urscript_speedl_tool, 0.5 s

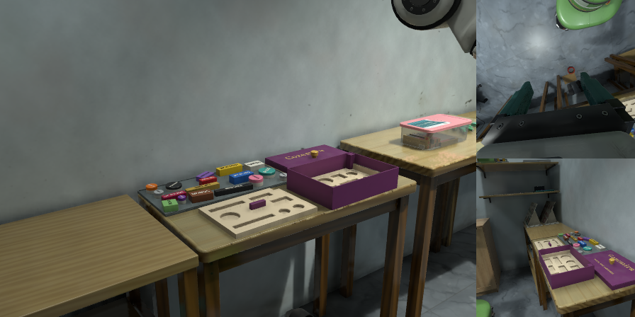R 633 278 931, 0 100 0, -93 0 -36, 94. Base. Camera 535, -1 31 95, 100 2 0

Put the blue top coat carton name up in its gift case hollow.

speedl(in_tool([0.000, 0.000, 0.000, 0.00, 0.00, 0.00]), a=5)
rq_move(0)
set_base([0.206, 0.066, -0.004])
